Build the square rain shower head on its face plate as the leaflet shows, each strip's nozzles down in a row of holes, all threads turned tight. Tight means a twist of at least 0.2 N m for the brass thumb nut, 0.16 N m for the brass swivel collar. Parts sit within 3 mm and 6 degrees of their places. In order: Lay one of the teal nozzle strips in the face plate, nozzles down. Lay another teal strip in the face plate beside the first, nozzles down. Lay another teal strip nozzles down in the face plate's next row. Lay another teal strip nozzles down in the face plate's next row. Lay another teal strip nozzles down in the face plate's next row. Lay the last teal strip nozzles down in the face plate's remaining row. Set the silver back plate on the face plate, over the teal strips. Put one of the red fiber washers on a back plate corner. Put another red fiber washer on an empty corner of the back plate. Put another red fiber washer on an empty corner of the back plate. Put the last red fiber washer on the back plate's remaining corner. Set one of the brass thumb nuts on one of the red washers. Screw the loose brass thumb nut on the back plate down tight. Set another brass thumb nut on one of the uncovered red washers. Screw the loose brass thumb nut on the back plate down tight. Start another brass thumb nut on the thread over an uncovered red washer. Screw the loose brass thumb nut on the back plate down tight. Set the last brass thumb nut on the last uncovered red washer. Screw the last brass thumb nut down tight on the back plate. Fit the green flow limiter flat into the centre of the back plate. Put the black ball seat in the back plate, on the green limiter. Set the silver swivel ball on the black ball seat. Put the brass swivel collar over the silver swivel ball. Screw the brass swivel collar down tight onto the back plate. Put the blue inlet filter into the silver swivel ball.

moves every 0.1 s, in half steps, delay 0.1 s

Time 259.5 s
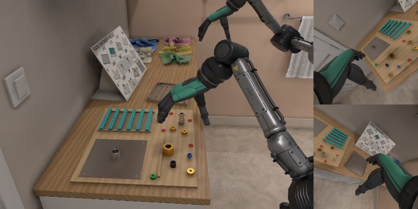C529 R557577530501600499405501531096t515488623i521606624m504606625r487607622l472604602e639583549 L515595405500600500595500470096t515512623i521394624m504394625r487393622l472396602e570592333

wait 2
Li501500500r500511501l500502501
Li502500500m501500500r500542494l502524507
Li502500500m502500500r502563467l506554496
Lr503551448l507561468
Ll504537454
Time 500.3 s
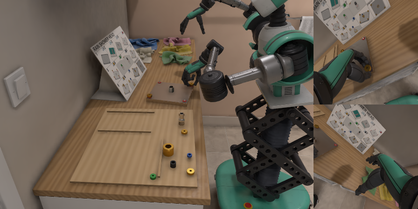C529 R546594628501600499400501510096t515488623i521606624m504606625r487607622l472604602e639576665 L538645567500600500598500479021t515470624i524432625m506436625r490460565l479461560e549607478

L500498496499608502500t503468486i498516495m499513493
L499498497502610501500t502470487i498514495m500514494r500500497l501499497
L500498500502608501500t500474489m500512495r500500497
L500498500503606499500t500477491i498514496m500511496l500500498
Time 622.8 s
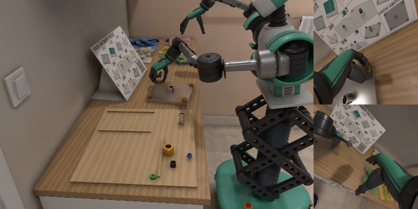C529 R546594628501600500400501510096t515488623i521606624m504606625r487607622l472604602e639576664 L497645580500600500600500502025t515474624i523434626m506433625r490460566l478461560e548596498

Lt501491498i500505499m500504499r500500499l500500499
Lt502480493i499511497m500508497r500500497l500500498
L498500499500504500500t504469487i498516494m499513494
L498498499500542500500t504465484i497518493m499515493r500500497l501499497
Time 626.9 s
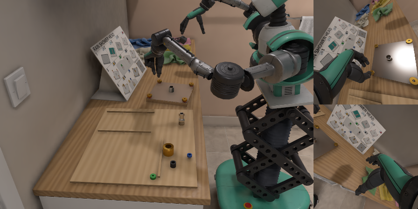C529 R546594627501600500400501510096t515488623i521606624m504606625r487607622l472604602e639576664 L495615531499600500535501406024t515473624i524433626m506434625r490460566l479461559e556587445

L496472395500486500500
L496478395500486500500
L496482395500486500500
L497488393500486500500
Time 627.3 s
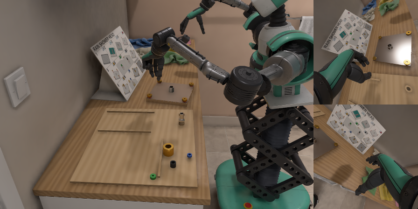C529 R546594627501600500400501510096t515488623i521606624m504606625r487607622l472604602e639576664 L494609508498600501545502411025t515474624i524434625m506433625r490460566l479461560e565586432

L497496393499486497500e548494454
L497500393499486497500e548492459
L497506393500486500500
L497512393500486500500
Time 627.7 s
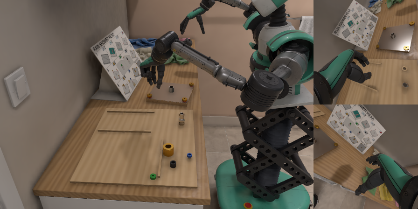C529 R546594627501600500400501510096t515488623i521606624m504606625r487607622l472604602e640575664 L494608485499600501554502416025t515474624i524434625m506433625r490460566l479461560e576586422

L496518395500486500500
L495524396500486500500
L496528397500486500500
L496534397500486500500
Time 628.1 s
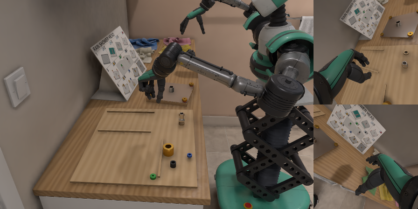C529 R546594627501600500400501510096t515488623i521606624m504606625r487607622l472604602e640575664 L493613461498600502563502422025t515474624i524434625m506433625r490460566l479461560e585587417

L495538399500484500500
L496542402500484500500
L498544403500486500500
L497548405500486500500
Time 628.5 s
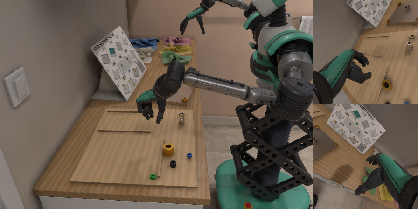C529 R546594627501600500400501510096t515488623i521606624m504606625r487607622l472604602e640575664 L493622439498600502572503430025t515474624i524434625m506433625r490460566l479461560e591587414

L496552406499486502500
L496554409501486503500
L497556412502486501500
L497554419500486500500e493504503
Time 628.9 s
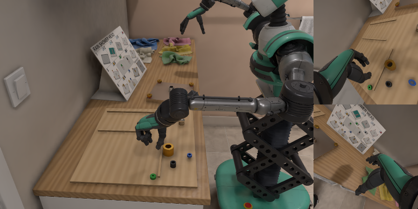C529 R546594627501600500400501510096t515488623i521606624m504606625r487607622l472604602e640575664 L492633419497600503578504438025t515474624i524434625m506433625r490460566l479461560e592589414

L498544438497490501500
L499528455499492502500
L500516477
hold
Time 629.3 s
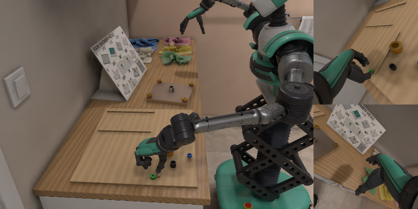C529 R546594627501600500400501510096t515488623i521606624m504606625r487607622l472604602e639576664 L492642406497600503583504444025t515474624i524434625m506433625r490460566l479461560e591590415

hold
hold
hold
hold
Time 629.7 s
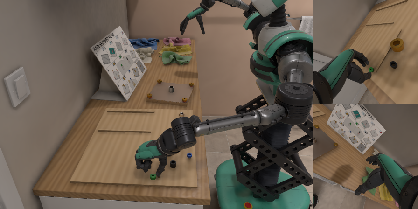C529 R546594627501600500400501510096t515488623i521606624m504606625r487607622l472604602e639576664 L492642406496600502583504444025t515474624i524434625m506433625r490460566l479461560e591590415

hold
L502510501
L503520502
L502520501
L500516500
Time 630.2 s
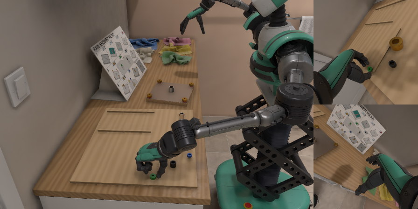C529 R546594627501600500400501510096t515488623i521606624m504606625r487607622l472604602e639576664 L492645406496600502583504444025t515474624i524434625m506433625r490460566l479461560e591591415

L500516500
L500514500
L500508500
L502504501498500499500
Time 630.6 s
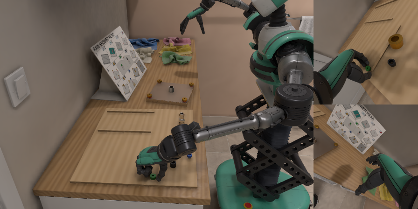C529 R546594628501600500400501510096t515488623i521606624m504606625r487607622l472604602e639576664 L492647406496600502583504444025t515474624i524434625m506433625r490460566l479461560e590592415

Lt500497500i500503500m500502500
Lt500495500i500505500m500504500
Lt500495500m500504500
Lt500494500i500505500m500504500
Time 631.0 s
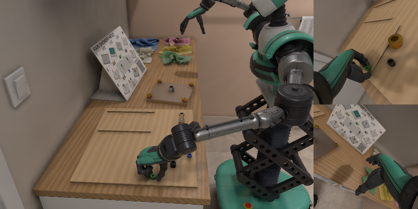C529 R546594628500600500400501510096t515488623i521606624m504606625r487607622l472604602e639576664 L493647406497600501583503444020t515472625i524438625m506436625r490460566l479461560e591591415

Lt500494500i500505500m500504500
Lt500493499i500505500m500504500
L497504501t500492499i500505500m500504500
Lt500496499i500506500m500505500
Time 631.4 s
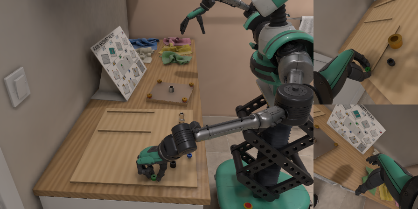C529 R546594628500600500400501510096t515488623i521606624m504606625r487607622l472604602e639576664 L493647406497600501583503444014t515471625i524443626m506441625r490460566l479461560e591591415

Lt500493498i500502499m500501499
Lt501489497i499503498m500502499r500500498l500500499
Lt501483495i498503498m500503498r500500497l500500497
Li498505498l501500497
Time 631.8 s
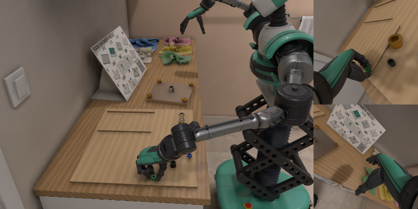C529 R546594628501600500400501510096t515488623i521606624m504606625r487607622l472604602e639576664 L492647406497600501583503444012t515470625i524443625m506441625r490460565l479461558e590591415

Lm500505498r500500497
Lt501486496i499506498r500500497l501499497
hold
Lr500500497l500500498
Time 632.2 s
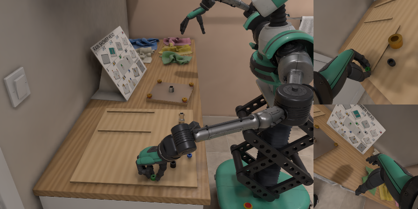C529 R546594628500600500400501510096t515488623i521606624m504606625r487607622l472604602e639576664 L492647406497600502583503444012t515469625i524443625m507441625r490460561l479460555e590591415

Lr500499497l500500498
L499502502
L501490503
L501474510r500499498l500499498
L503460525
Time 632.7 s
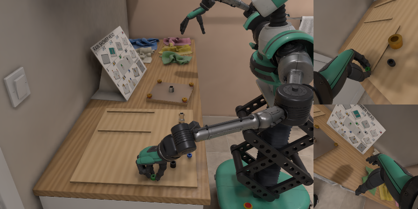C529 R546594627501600500400501510096t515488623i521606624m504606625r487607622l472604602e639576664 L492646407497600502583503444011t515469625i524443626m507441625r490459558l479460553e591591415

L506454544
L510444562r499499499l500499499
L510438576
L512436582
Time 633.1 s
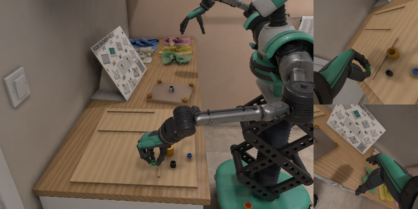C529 R546594627501600500400501510096t515488623i521606624m504606625r487607622l472604602e639576664 L494635418497600501583504444011t515469625i524443626m507441625r490458556l478459551e597587412

L511438583
L511440586
L512444589
L512448589
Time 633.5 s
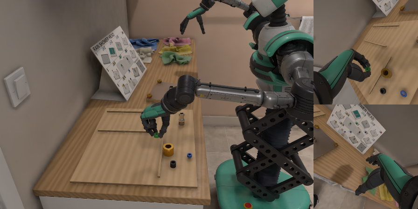C529 R546594627501600500400501510096t515488623i521606624m504606625r487607622l472604602e639576664 L496622436496600501583504444011t515469625i524443626m507441625r490458556l478458551e598585412

L513450592
L513456594
L512462596e474494508
L513468599
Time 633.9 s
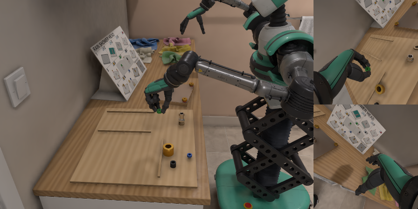C529 R546594627501600500400501510096t515488623i521606624m504606625r487607622l472604602e639576664 L498613454497600501583504444011t515469625i524443626m507441625r490458556l478458551e596585413

L512472601
L514482602t502487497m499506497r500499500
L514488602
L513498603
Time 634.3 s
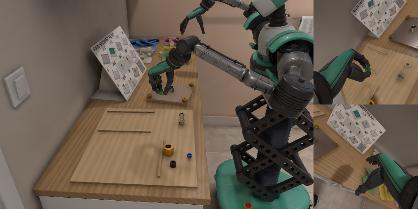C529 R546594627501600500400501510096t515488623i521606624m504606625r487607622l472604602e639576664 L501607479497600501583504444011t515468625i524443626m506441625r490457556l478458551e585585417

L513506603
L514514602
L515520600e451504536
L515530600e451504538
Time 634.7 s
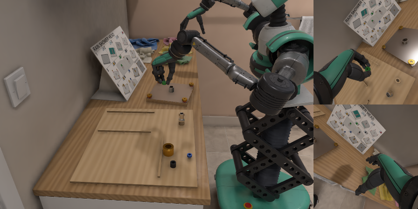C529 R546594628501600500400501510096t515488623i521606624m504606625r487607622l472604602e639576664 L503609502497600502583503444011t515468625i524443626m506441625r490457556l478458551e573586424

L514536597
L513542594
L513548592
L513552587
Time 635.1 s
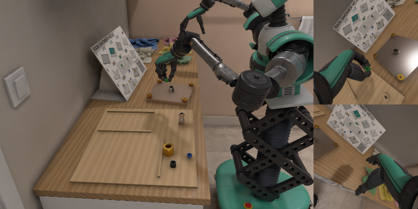C529 R546594628501600500400501510096t515488623i521606624m504606625r487607622l472604602e639576665 L506616520497600501583503444011t516468625i524443626m506441625r490457556l478458551e565588432

L512556584
L512558582t500487496i499507498
L510556573502500501500e474520552
L508546556
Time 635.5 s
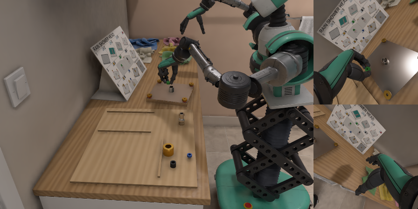C529 R546594628501600500400501510096t515488623i521606624m504606625r487607622l472604602e639576664 L508630541497600501583503444011t515468625i524443626m506441625r490457556l478458551e555595447

L505532538
L505518519
hold
hold
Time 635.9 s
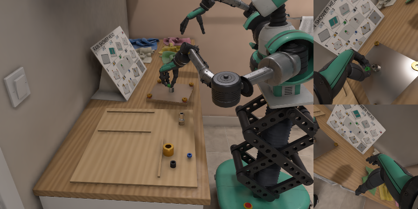C529 R546594628501600500400501510096t515488623i521606624m504606625r487607622l472604602e639575664 L509636549497600502583504444010t515468625i524444626m506441625r490457556l478458551e553597452

hold
hold
hold
hold
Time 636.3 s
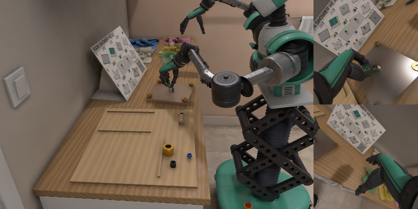C529 R546594628501600500400501510096t515488623i521606624m504606625r487607622l472604602e640575664 L509636548497600502583504444010t515468625i524444626m506441625r490457556l478458551e553597451

L501500503
L503500507
L505500508t499488496
L505502508
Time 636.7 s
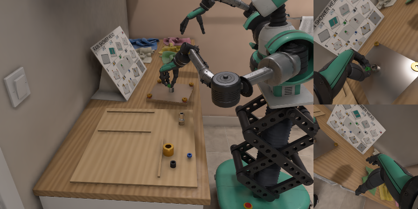C529 R546594628501600500400501510096t515488623i521606624m504606625r487607622l472604602e640575664 L509636549497600502583504444010t515468625i524444626m506441625r490457556l478458551e553597452

L505502510
L505502510
L505502510
L504502509t501489497m500507497
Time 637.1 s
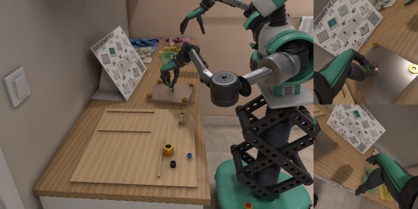C529 R546594628501600500400501510096t515488623i521606624m504606625r487607622l472604602e639575664 L510636551497600502583504444010t514467624i524445625m506440625r490457556l478458551e552598454

L504502509t503487497i498504498m500505498
L505502508
L504504505
L502508504t502494498i500502499
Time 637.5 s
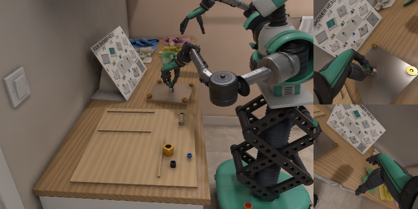C529 R546594628501600500400501510096t515488623i521606624m504606625r487607622l472604602e639575664 L511637553496600502583504444006t514464624i523446624m506440626r490457556l478458551e552598455

L500500500t500494498
hold
L500500500t500493498
Lm500508497
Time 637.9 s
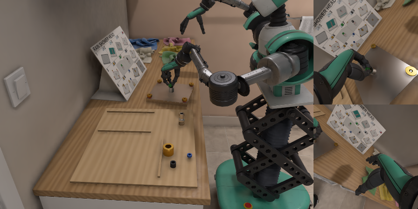C529 R546594628501600500400501510096t515488623i521606624m504606625r487607622l472604602e639575664 L511637553496600502583504444006t515464624i523446624m506440626r490457556l478458551e552598455

Lm500506497
hold
L502500501
L503500502500500504500t500492498m500507497
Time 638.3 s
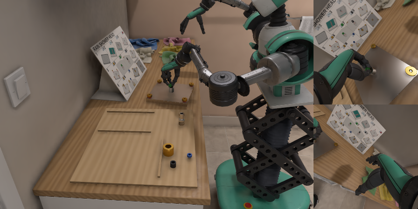C529 R546594628501600500400501510096t515488623i521606624m504606625r487607622l472604602e639575664 L511637553497600502583504444006t514464624i523446624m506439626r490457556l478458551e552598455

L505500503498500511500m500509496
L506500501498500515500
L506500501498500515500m500510496
L504500500498500515500t500491497
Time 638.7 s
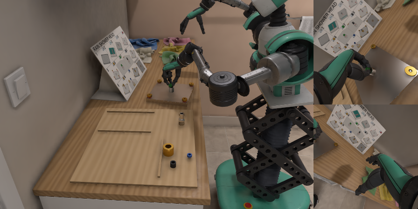C529 R546594628501600500400501510096t515488623i521606624m504606625r487607622l472604602e639575664 L512637554488599501582510444006t514464624i523446624m506439626r490457556l478458551e552599455

L506500501499500513500
L506500501497500512500
L506500501496500514500m499510495
L506502501498500515500
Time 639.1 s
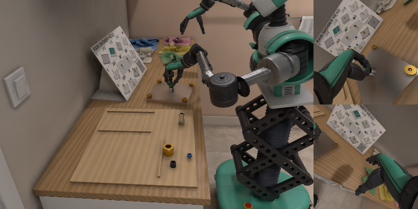C529 R546594627501600500400501510096t515488623i521606624m504606625r487607622l472604602e639575664 L513637554479598499581517444006t513463624i523446624m507439626r490457556l478458551e552599455

L506502501498500515500
L504502500498500515500
L504502500498500515500
L504502500498500515500
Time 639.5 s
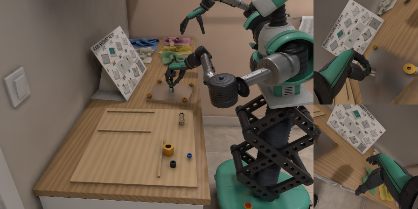C529 R546594628501600500400501510096t515488623i521606624m504606625r487607622l472604602e639575664 L513637554467594497578526443006t513463624i523446624m506439626r490457556l478458551e552601456

L504502500498500515500
L504504500498500515500
L504502500499500513500e498498503
L503502499499500509500
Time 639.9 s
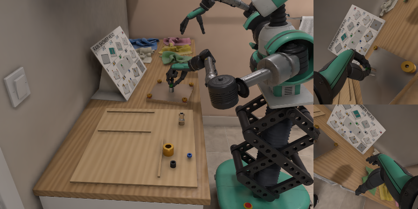C529 R546594628501600500400501510096t515488623i521606624m504606625r487607622l472604602e639576664 L514638554457590496575534443006t513463624i523446624m506439626r490457556l478458551e552601456

hold
L500500500
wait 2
L500500500497500501500
L502498501495500504500m499511494
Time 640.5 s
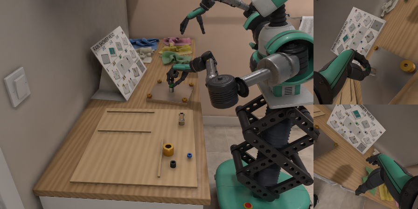C529 R546594628501600500400501510096t515488623i521606624m504606625r487607622l472604602e639576664 L514638554454589495574535443006t513464624i523446624m506439626r490457556l478458551e552601457

L503498499496500507500
L503500499495500509500
L503502499494500506500i500500501m500510495
L502502501
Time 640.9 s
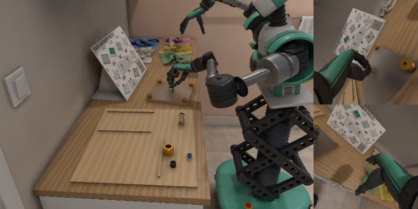C529 R546594628501600500400501510096t515488623i521606624m504606625r487607622l472604602e639576664 L514638554450586492572537441006t513464624i523446624m506439626r490457556l478458551e551601458

L500504500
L500504500
Lt503490497i499504498m499508497
L500504500
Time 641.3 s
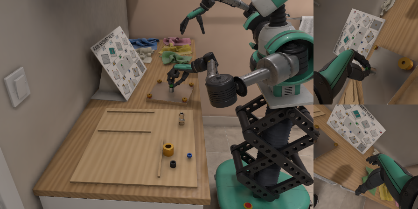C529 R546594627501600500400501510096t515488623i521606624m504606625r487607622l472604602e639576664 L514638554449586491572536441006t513464624i523446625m506439626r490457556l478458551e551601458

hold
L500500500
hold
hold
